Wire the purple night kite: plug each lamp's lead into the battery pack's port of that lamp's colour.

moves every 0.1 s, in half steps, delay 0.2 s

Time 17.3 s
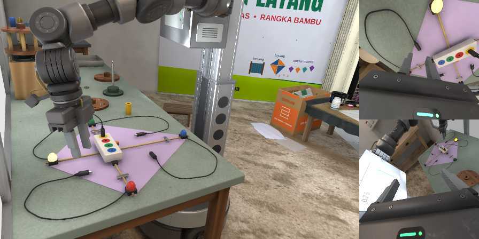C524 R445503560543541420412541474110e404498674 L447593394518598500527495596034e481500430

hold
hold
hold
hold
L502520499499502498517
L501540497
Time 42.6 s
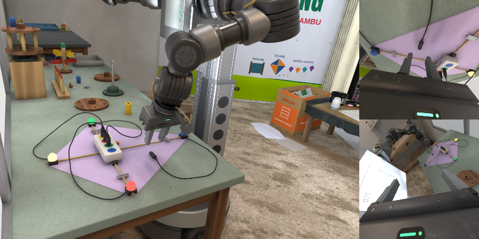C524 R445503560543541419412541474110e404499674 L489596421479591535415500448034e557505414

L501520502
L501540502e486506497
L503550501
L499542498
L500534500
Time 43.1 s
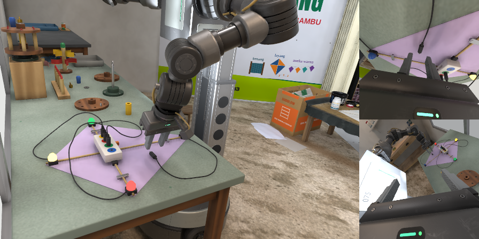C524 R445503560543541419412541474110e404498674 L490601421479591535415500448034e556505414

L500524500
L500514500
L500508500
hold
hold
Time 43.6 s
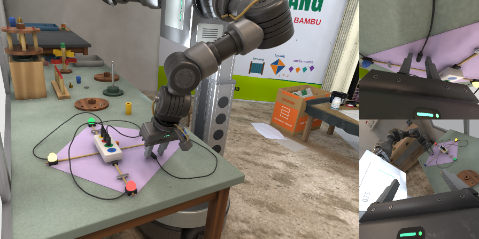C524 R445503560543541420412541474110e404498674 L490608421478591535415500448034e553508414

hold
L500500500500500500466
hold
hold
hold
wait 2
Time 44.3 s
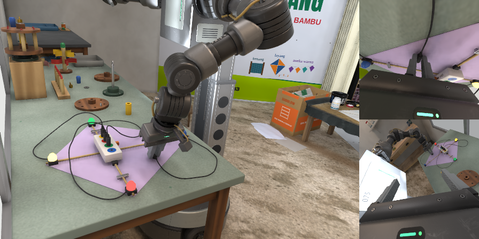C524 R445503560543541420412541474110e404498674 L490608421478591535415500448012e553508414

L500486500498502501500
L500464500494504502500
L497446499488508503500
L496440500478516505500
R501500502 L491444499472522505500
L488448498468522506500
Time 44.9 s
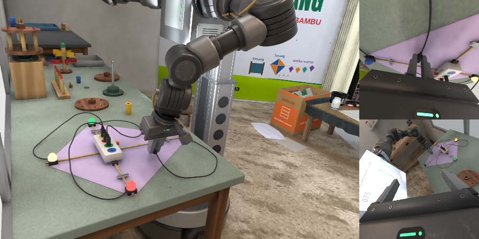C524 R445503559543541420412541474110e404498674 L489602421478592532413497450012e556505414

L483452496469522508500
L483456496469524508500
L483460494468524506500
L481464495468524506500
L479468496469522508500
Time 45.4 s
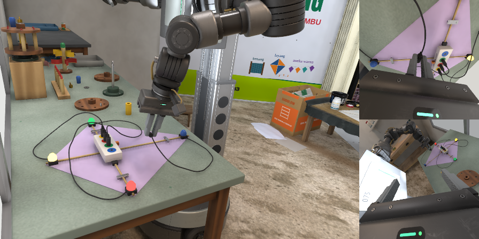C524 R445503560543541420412541474110e404498674 L486589420476597511406480471012e560501415

L477472496469524508500
L476476495469522508500
L474478493466522507500
L474482493466522507500
L474484493468524506500
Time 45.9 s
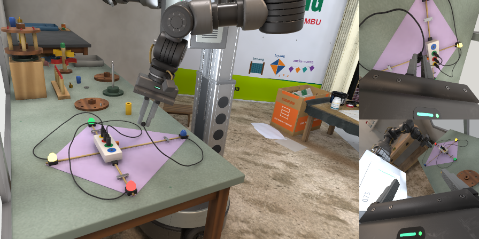C524 R445503560543541420412541474110e404498674 L481581419470595490405470497012e559501415

L476488495469524508500
L474490495467524509500
L474494495467522509500
L474498493469522508500
L475502493469524508500
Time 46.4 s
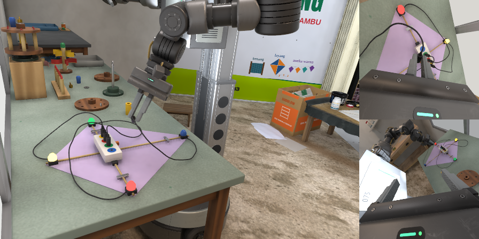C524 R445503560543541420412541474110e404498674 L474578417460587470409467525012e557502414

L476504495469524508500
L477506496469524508500
L477508496469524508500
L477512496469522508500
L479516496469522508500
